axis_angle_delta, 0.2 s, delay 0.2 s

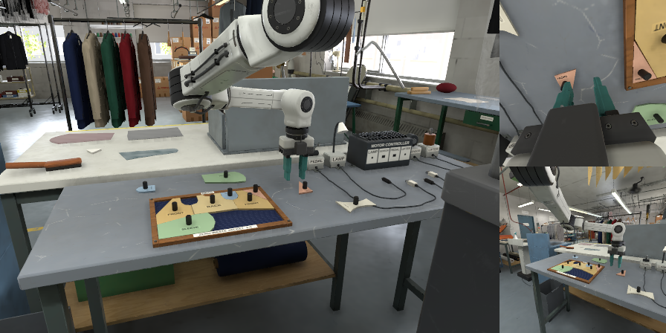R 699 -195 922, 0 0 -100, 12 99 0, 38. Base. Camera -170 281 1295, 88 -33 -33, -35 -94 1

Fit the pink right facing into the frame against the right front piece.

position: 0.7 -4.3 -1.1; rotation: -0.67 -0.74 -0.06 0.3
base: 0.0 0.0 0.0
